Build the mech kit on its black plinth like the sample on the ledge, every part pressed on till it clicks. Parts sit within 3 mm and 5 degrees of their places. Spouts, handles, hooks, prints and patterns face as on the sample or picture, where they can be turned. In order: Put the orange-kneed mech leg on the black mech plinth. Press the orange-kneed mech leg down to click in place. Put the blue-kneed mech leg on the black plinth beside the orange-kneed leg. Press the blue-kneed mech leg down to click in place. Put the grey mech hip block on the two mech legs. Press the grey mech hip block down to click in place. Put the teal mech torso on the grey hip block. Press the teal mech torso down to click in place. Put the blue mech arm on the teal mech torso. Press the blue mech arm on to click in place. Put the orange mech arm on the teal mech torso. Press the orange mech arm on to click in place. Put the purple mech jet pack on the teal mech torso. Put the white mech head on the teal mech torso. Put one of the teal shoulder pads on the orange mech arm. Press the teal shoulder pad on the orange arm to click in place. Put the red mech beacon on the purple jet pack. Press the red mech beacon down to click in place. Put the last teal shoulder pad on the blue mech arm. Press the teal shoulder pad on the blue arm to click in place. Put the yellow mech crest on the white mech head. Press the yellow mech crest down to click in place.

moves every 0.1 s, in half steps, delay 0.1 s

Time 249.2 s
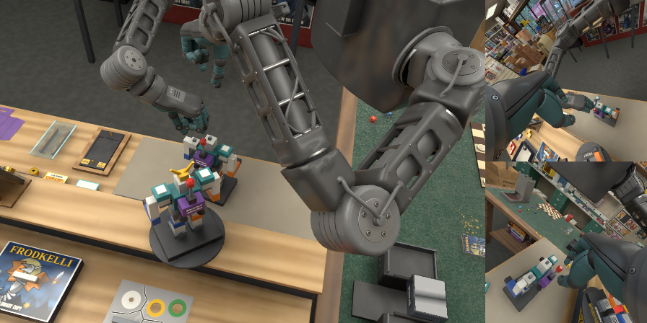C549 R480681431517599500599483497016t515525624i515568625m507543574r490540566e462627513 L491623411499600500553500415019t515477624i515430625m506456574r490460566e548630336

Re498494499 L499498497e534436464
L499498497e533436469
Le530436474
Re500502500 L500500500502498501500e529440480
L500498500e527440486
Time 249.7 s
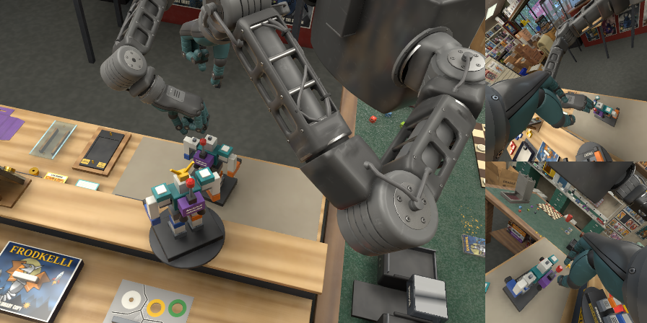C549 R480681431517599500599483497016t515525624i515568625m507543574r490540566e462626513 L491623411499600499552500415019t515477624i515430625m506456574r490460566e555615329

Le528440489
Le525440494
L498498499e526440495
R500502504500498500500t500492500i500508500 L500498500503502502500e523454498
R497504524496492502500t500490500i500511500 L502502497509510508500e523498489
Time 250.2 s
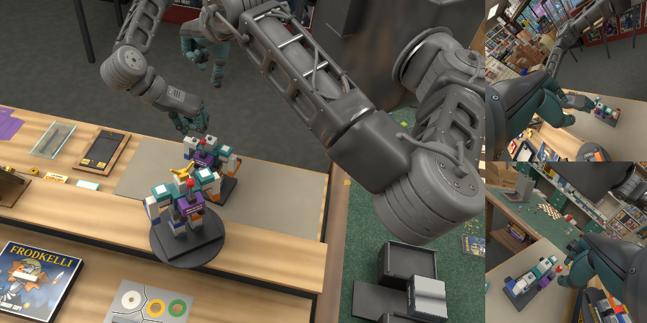C549 R480681431517599500599483497016t515525624i515568625m507543574r490540566e462626513 L491623411499600500553500415019t515477624i515430625m506456574r490460566e562599326

R493500545492484505500i500509500 L506508499519518514500
R489476566489480507500 L510514504530522521500
R486460579489476507500e508472571 L514516508535526527500
R485484589487476506500 L513516517538524533500
R485528592489476507500 L509514527541520537500
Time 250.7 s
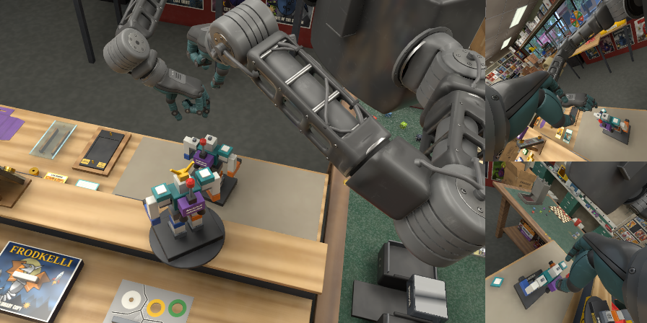C549 R478677443513599495599488512030t515515624i515579625m507543574r490540566e463623525 L493625413486597520537524410019t515477624i515430625m506456574r490460566e570608322

R488568584491480506500 L506508536542514538500
R487590570492484505500 L503502544544508539500e525580501
R487602558493488503500 L500498549543500541500e522578506
R492606551495490504500 L498498553543494541500e515586514
R494610543496490502500 L500502557541486540500
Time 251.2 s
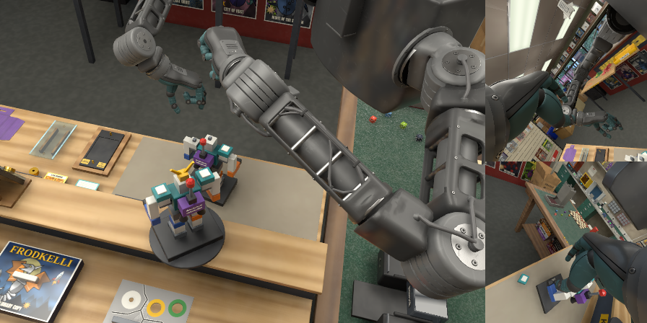C549 R475694463510599488596494529031t515515624i515579625m507543574r490540566e469627541 L493625424460572556512565425019t515477624i515430625m506456574r490460566e578629320

R493610538496490502500e510530506 L503506556540478539500
R495602530496492502500e507528497 L507510554536470537500
R496592521497494505500e504526493 L510518549537462532500
R501572510498494503500e502524489 L516524546533456527500e512584545
R502550504496496502500 L521530541528452522500
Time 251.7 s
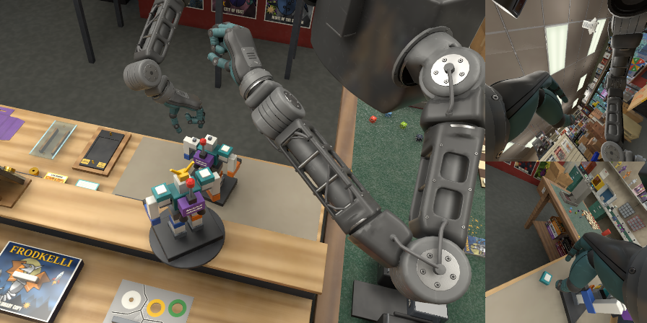C549 R473721472509598485593497536031t515515624i515579625m507543574r490540566e471635542 L493625438429532563499589454019t515477624i515430625m506456574r490460566e581653328

R500526500 L524538534523448516500
L529544530521444511500e523600585
L533548523518442504500e533600598
L534552517515442498500
L536556510510442492500
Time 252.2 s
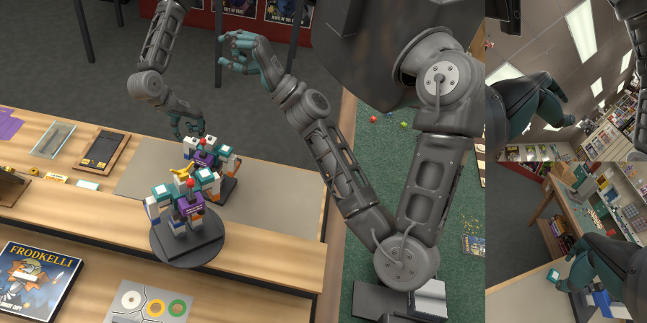C549 R474728472509598483593498538031t515515624i515579625m507543574r490540566e471638540 L498633445404510526504597476019t515477624i515430625m506456574r490460566e586677347

L537560504507442488500
L540564496506444483500
L540566489504446479500
L540568485502448473500
L539570482502450471500
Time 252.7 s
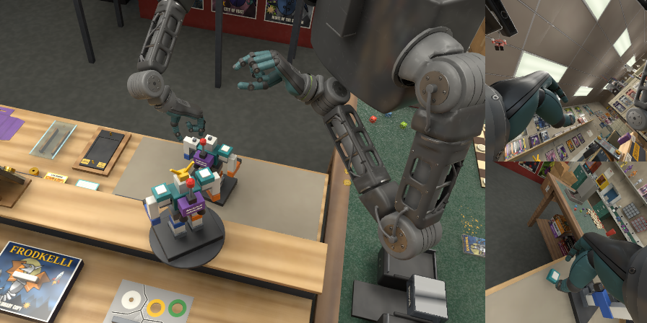C549 R474727472508598483593498538031t515515624i515579625m507543574r490540566e472638541 L508649443405522477525596490019t515477624i515430625m506456574r490460566e600691373

L539570479501454468500e550510571
L538570477501456465500e544504565
L536568475501458461500e542500569
L533564481500460458500e540496572
L527554486499464460500e528496572
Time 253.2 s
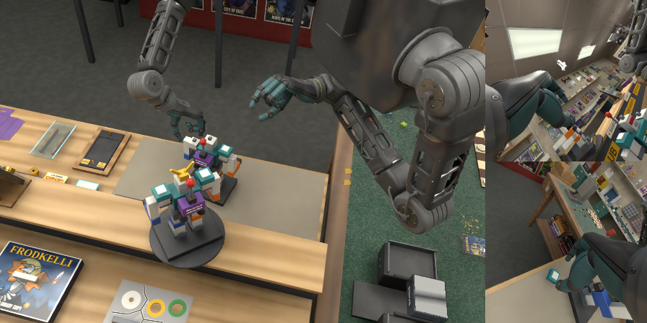C549 R474727472508598483593498538031t515515624i515579625m507543574r490540566e472638541 L518668435433548443553584508019t515477624i515430625m506456574r490460566e613694391

L522544490500468462500
L514530497500476469500
L509518501502484478500
L502508501500492488500
L500502500
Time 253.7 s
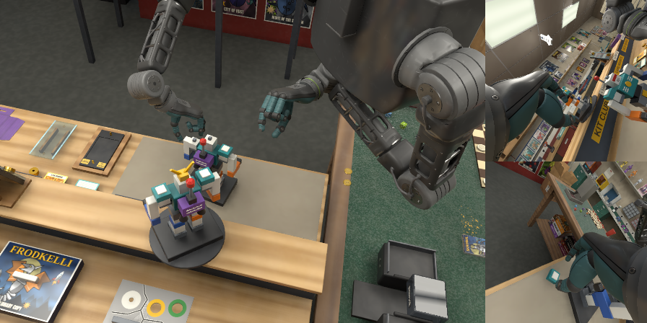C549 R474727472508598483593498538031t515515624i515579625m507543574r490540566e472638541 L525679433466563431572565524019t515477624i515430625m506456574r490460566e618692407

L500500500500500500500
hold
R500504500 L500500500
R502516497
R506530494
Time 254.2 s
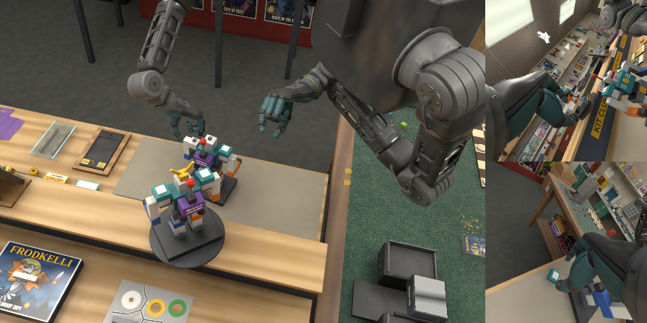C549 R474728472508598483593498538031t515515624i515579625m507543574r490540566e472638541 L525680433468564430573563525019t515477624i515430625m506456574r490460566e618692408

R507540493
R507544493500498500500
R505544492
R505538492
R503530495
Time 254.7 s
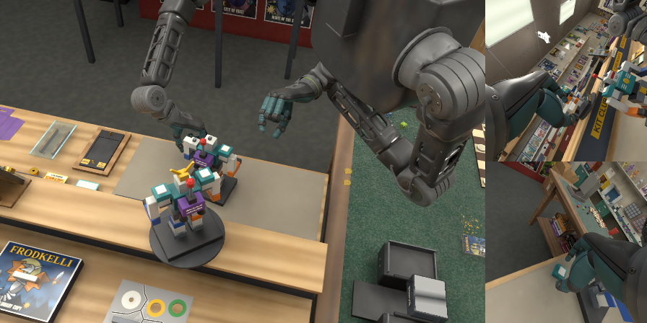C549 R475738470509598484592498538031t515515624i515579625m507543574r490540566e472643536 L525680433468564430573564525019t515477624i515430625m506456574r490460566e618692408

R501520498
R500510500
hold
R500500500
hold
Rt500506500i500495500
hold
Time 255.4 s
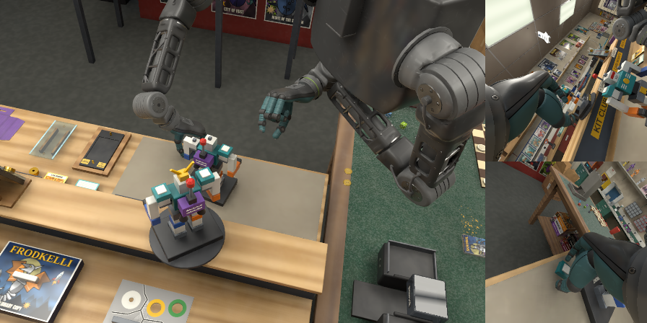C549 R476742469509598484592498538031t515515624i515579625m507543574r490540566e472646534 L525680433468564430573564525019t515477624i515430625m506456574r490460566e618692408

hold
Rt500504500i500496500
Rt500503500i500496500
Rt500503500i500496500
Rt500503500i500496500
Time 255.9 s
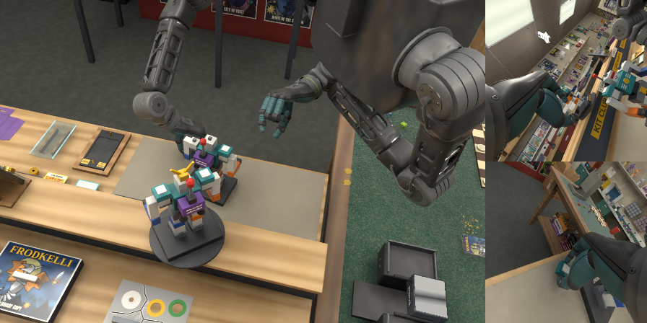C549 R476742469509598483592498538020t515523624i515572625m507543574r490540566e472646534 L525680433468564430573564525019t515477624i515430625m506456574r490460566e618692408

Rt500503500i500496500
Rt500504500i500496500
Rt500504500i500496500
Rt499500500i500499500
Rt500506498i501493498m500500499r500500499
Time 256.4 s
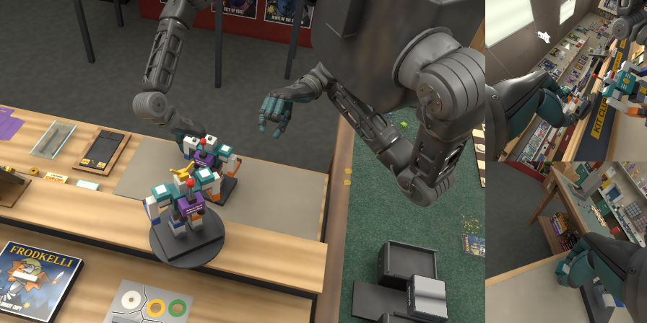C549 R476742469509598484592498538014t515526624i515568626m507543574r490540566e472646534 L525680433468564430573564525019t515477624i515430625m506456574r490460566e618692408

Rt501513496i502487496m500500497r500500497
Rt502517495i502484495
Rm500500497r500500497
Rm500500497r500500497
Rm500500497
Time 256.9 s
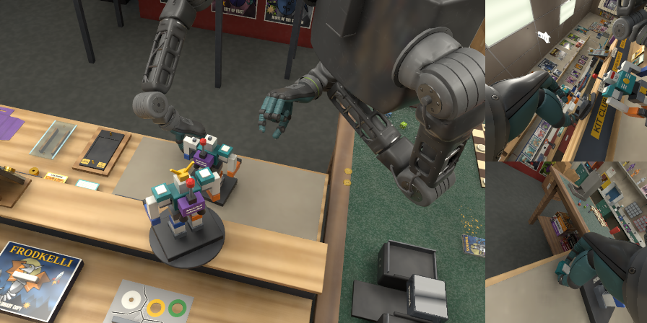C549 R476742470509598484592498538012t515527624i515566625m507544570r490540562e472646534 L525680433468564430573564525019t515477624i515430625m506456574r490460566e618692408

Rm500500497r500500497
hold
R500498500m500500497r500501497e497494498
R500488500e494488499
R499472497m500500497
R499448497m500501498r500501499
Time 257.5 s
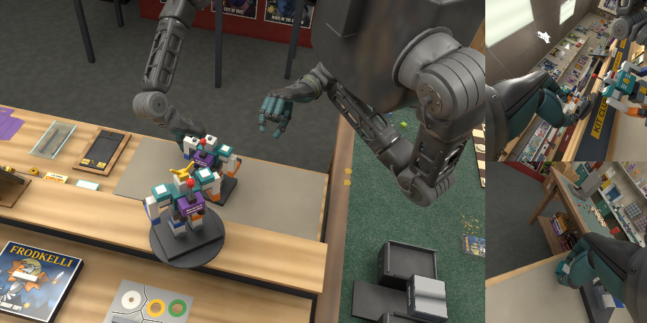C549 R476741469509598484592498539012t515527624i515566625m507544565r490541557e471644534 L525680433468564430573564525019t515477624i515430625m506456574r490460566e618692408

R501426494501496498500
R502402485501488498500
R502388478500480500500m500501499r499501499
R502384473500478500500e484456492
R504384472500476500500e482454487
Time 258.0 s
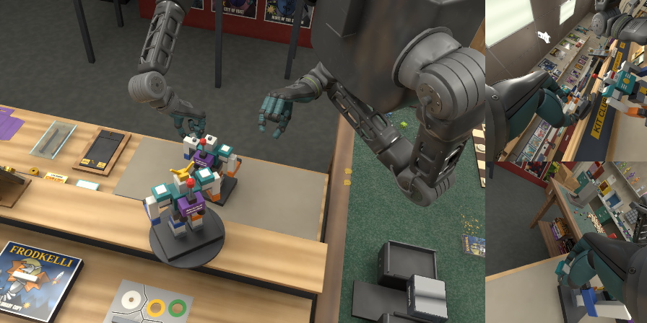C549 R476720467510598484589498545013t515527624i515566625m507545563r490542556e470637537 L525680433468564430573564525019t515477624i515430625m506456574r490460566e618692408

R506384468500476500500e481458477
R505388465500474500500e482464468
R506392459500468500500e481468455
R506406452500462500500e478466437
R510438443502454501500
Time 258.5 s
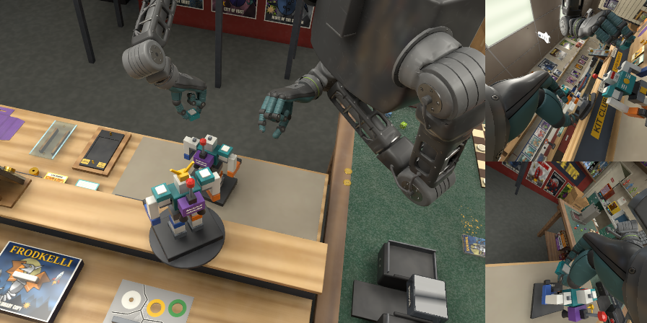C549 R477691458513598487576499565013t515527624i515566625m507545562r489543556e465626531 L525680433468564430573564525019t515477624i515430625m506456574r490460566e618692408

R510476438502452501500e482478404
R510522443500456500500e489490411
R506556457500464500500e497506430
R503564476500474500500 L500500500
R502550489500484500500
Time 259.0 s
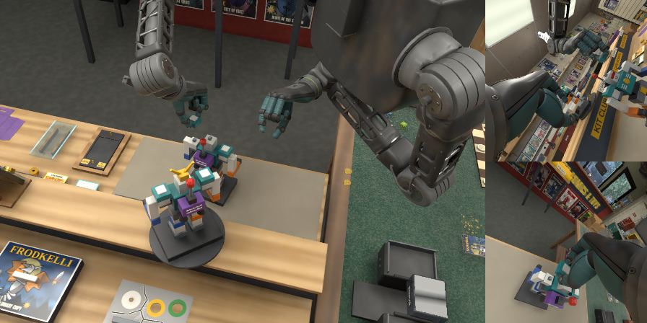C549 R479688445517598493546499589013t515527624i515566625m507545562r489543556e461622510 L525680433468564430573564525019t515477624i515430625m506456574r490460566e618692408

R499526497
R500508500499498502500
hold
hold
R500502500499502497500
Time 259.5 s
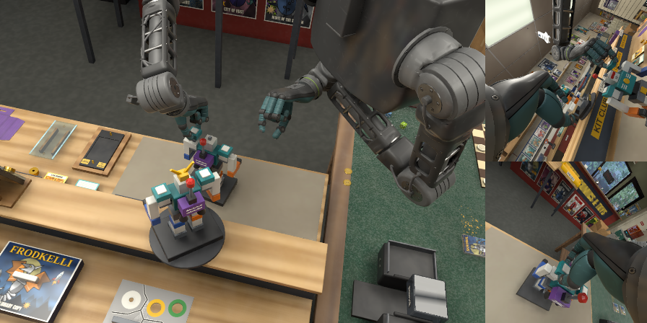C549 R479695443517598494539499592013t515527624i515566625m507545562r489543556e462625506 L525680433468564430573564525019t515477624i515430625m506456574r490460566e618692408

R498504499499502494500
R497510501
R499512502
R502510501
R500506500
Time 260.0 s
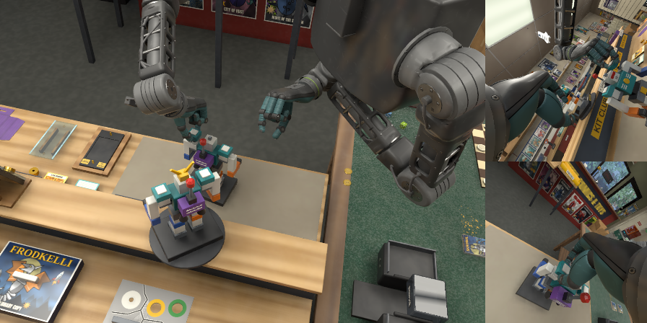C549 R479696443519598493540499592013t515527624i515566625m507545562r489543556e462626507 L525680433468564430573564525019t515477624i515430625m506456574r490460566e618692408

hold
R500502500
hold
hold
R501500498498500499500
R504502498497498501500
